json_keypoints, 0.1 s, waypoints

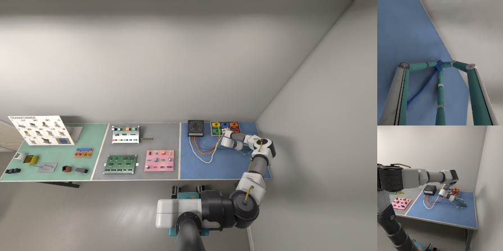R 465 -570 16, -3 -87 -48, -87 -21 44, 14, tips 0 -16 198, 6 4 195, -13 10 198. Base. Camera 42 -10 1199, 49 0 -87, -1 -100 0
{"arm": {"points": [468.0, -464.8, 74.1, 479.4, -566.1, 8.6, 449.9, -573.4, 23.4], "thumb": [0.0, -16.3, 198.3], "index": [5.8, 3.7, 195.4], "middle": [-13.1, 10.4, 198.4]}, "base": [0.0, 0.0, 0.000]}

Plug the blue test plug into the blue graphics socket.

{"arm": {"points": [468.1, -464.9, 74.0, 473.7, -567.6, 11.3, 455.8, -572.0, 20.3], "thumb": [0.0, -7.0, 195.0], "index": [1.4, 1.4, 193.5], "middle": [-2.2, -3.1, 193.4]}, "base": [0.0, 0.3, 0.000]}
